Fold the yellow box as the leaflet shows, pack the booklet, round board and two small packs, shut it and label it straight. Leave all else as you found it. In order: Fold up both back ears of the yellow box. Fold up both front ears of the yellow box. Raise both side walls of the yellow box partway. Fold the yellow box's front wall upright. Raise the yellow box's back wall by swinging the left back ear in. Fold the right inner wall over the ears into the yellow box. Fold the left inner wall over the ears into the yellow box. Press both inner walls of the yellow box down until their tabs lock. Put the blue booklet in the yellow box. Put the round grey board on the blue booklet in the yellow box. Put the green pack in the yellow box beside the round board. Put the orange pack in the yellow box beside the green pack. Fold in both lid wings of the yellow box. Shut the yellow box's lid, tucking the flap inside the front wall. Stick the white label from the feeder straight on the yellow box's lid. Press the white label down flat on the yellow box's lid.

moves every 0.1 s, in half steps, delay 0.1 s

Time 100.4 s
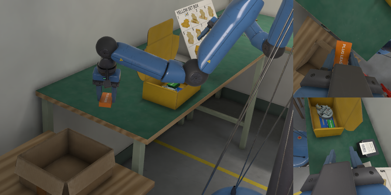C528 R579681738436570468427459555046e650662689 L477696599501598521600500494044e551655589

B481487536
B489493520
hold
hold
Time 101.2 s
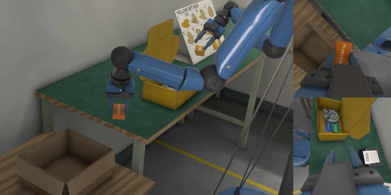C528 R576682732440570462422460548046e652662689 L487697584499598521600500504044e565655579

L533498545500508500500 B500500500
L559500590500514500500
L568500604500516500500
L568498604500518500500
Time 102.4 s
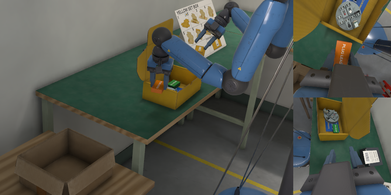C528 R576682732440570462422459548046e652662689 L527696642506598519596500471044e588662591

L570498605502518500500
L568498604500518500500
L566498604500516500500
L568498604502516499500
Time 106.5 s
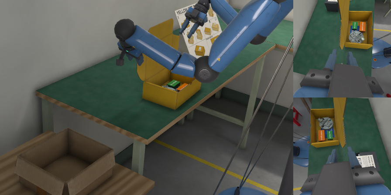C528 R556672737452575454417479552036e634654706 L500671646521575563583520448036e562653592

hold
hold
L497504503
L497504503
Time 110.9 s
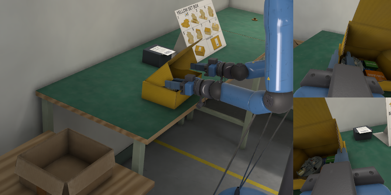C528 R565697704416516552553500585002e689660674 L534697655416515552553500585024e618660557

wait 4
L499498498
hold
L500498498
hold
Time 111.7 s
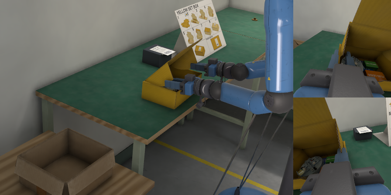C528 R565697704416516552553500585002e689660674 L534697654416515552553500585024e618660557

hold
L510498492494498490526
L523494483486498480500
L529494482485500476500
L529494482485502476500
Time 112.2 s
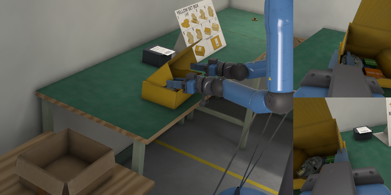C528 R565697704416516552553500585002e689660674 L536696652417524550552501585024e619659554

L522486476476508478500
L515476473469514483500
L508472475470518487500
L501472480473520494500
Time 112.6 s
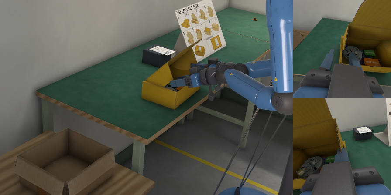C528 R565697704416516552553500585002e689660674 L541693647425546548557507582050e623656549

L494472482473520500500
L490472481473520502500
L488466483469526501500
L483456484460534505500
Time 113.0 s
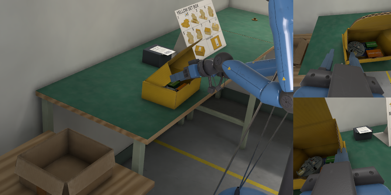C528 R565697704416516552553500585002e689660674 L541686643434557548569521569050e629656552

L480450489455542510500
L475450500452544511500
R500500500 L473452508452544513500
L474454513453544516500
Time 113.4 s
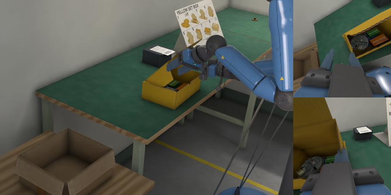C528 R565697704416516552553500585002e689660674 L536676641444569545582544536050e626660563

L474454516455544516500
L474454516455544516500
L477454519455544516500
L484458525459540515500
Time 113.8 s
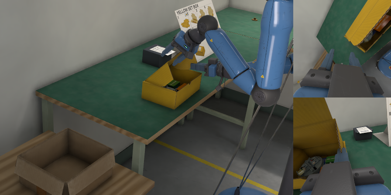C528 R565697704416516552552500585002e689660674 L531666644448576539581558495050e610664577

L499470541469530511500
L520486564482516506500
L539496581493506503500
L547502589
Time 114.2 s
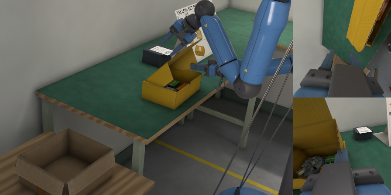C528 R565697704416516552552500585002e689660674 L531659654450581531569559458050e599664589

L547508573499500496500
L541514534496500491500
L536524504493500486500
L529534490492500484500
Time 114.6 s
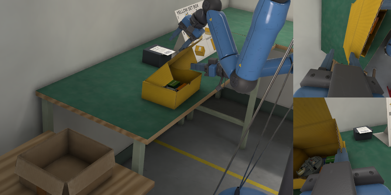C528 R565697704416516552552500585002e689660674 L541660668452583529570556456050e597663597

L522542487490500481500
L514550491490500481500
L507554497490500481500
L500554502490500481500
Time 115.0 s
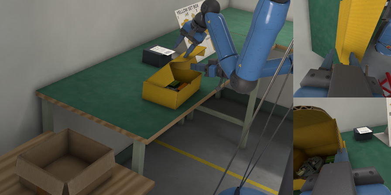C528 R565697704416515551552500585002e689660674 L545668666462590523576544452049e597663596

L488550507490500481500
L479546511490500481500
L478540513493500486486
L483526510496500491500
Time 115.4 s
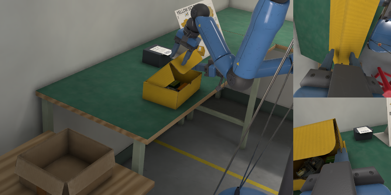C528 R565697704416515551552500585002e689660674 L543678668475596515581529449050e594662600

L488514506
hold
hold
hold
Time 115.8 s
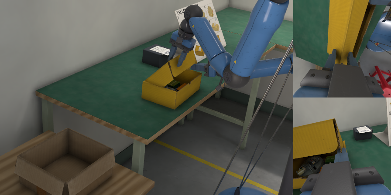C528 R565697704416516552552500585002e689660674 L541681669479597513582525449037e592661602

hold
R499498498500500500522
hold
hold
R500498500
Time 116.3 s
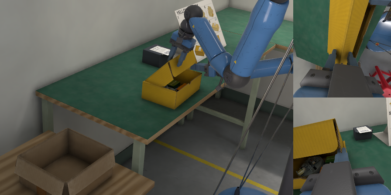C528 R565697704416516552553500585003e689660674 L541681669478597513582525449037e592661602

hold
hold
hold
hold
R531496481
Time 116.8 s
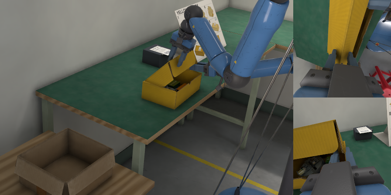C528 R565697704416516552552500585024e689660674 L541681669478597513582525449037e592661602

R562488465 L499508498500502500500
R578476475 L508522494507500514500
R583464495 L517538488516500528500
R589454515 L520546486521500534500
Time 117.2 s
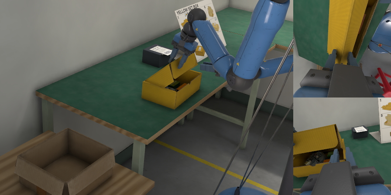C528 R579693699416516552552500585024e699656679 L542684668471594517580533450037e594662599

R586450526 L517546488521500534500
R553466521 L513546489520502536500
R515488508 L510546492518502529521
L508538492497500495500
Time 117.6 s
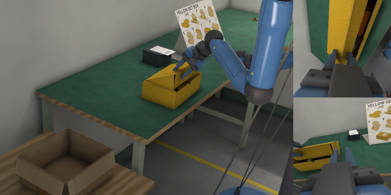C528 R594685702416516552552500585024e717646678 L547693666449580532568560458037e607664578

L508528494475500459535
L512518493464500442500
L517514490465502440500
L515516489474502455500
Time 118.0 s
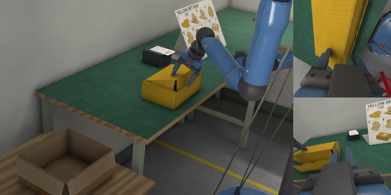C528 R593685703416516552552500585024e717646678 L549698664474595516581530450072e603664585

L510522492482500471500
L506526493490500483500
L503524497494500490500
L503516497
